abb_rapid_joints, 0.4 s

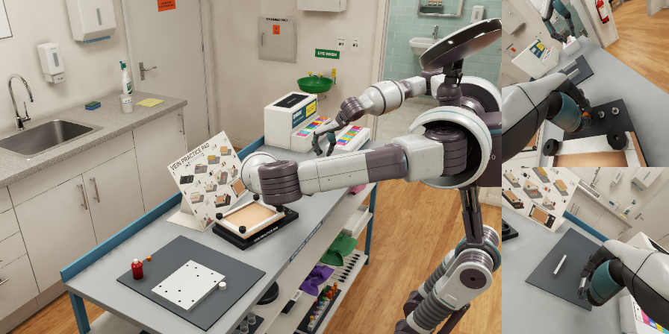R joints 97 71 -94 128 -135 66 -109, 598 -280 164, 0 1 -100, 100 -5 0, 24, tips 21 35 153, 30 80 155, 6 80 154. L joints 98 42 -105 95 116 -40 -54, 660 58 56, 1 -5 -100, -1 100 -5, 5, tips 21 -45 153, 33 -70 155, 9 -71 154. Torso joints 531. Base. Camera -115 1495 1023, 48 -76 -44, -85 -52 -3
T_ROB_R: MoveAbsJ [96.9,70.7,-94.4,128.4,-134.6,66.4,-108.8], vmax, fine, tool0;
T_ROB_R: g_MoveTo 24.4;
T_ROB_R: Set_thumb [21.3,35.4,152.8];
T_ROB_R: Set_index [30.0,80.2,154.7];
T_ROB_R: Set_middle [5.9,80.2,154.3];
T_ROB_L: MoveAbsJ [97.6,41.7,-105.1,94.5,115.7,-40.4,-54.4], vmax, fine, tool0;
T_ROB_L: g_MoveTo 5.5;
T_ROB_L: Set_thumb [21.4,-44.9,153.3];
T_ROB_L: Set_index [33.2,-70.5,154.8];
T_ROB_L: Set_middle [8.9,-71.0,154.5];
Set_torso [530.7];
Set_base [0.0,0.0,0.0];

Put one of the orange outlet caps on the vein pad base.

T_ROB_R: g_MoveTo 24.9;
T_ROB_R: Set_thumb [21.4,34.7,152.9];
T_ROB_R: Set_index [30.0,80.3,154.7];
T_ROB_R: Set_middle [6.0,79.6,154.3];
T_ROB_L: MoveAbsJ [97.5,41.7,-105.1,94.5,115.6,-40.4,-54.5], vmax, fine, tool0;
T_ROB_L: g_MoveTo 7.4;
T_ROB_L: Set_thumb [21.4,-43.9,153.3];
T_ROB_L: Set_index [33.2,-71.5,154.8];
T_ROB_L: Set_middle [8.9,-72.0,154.5];
Set_base [0.0,0.1,0.0];
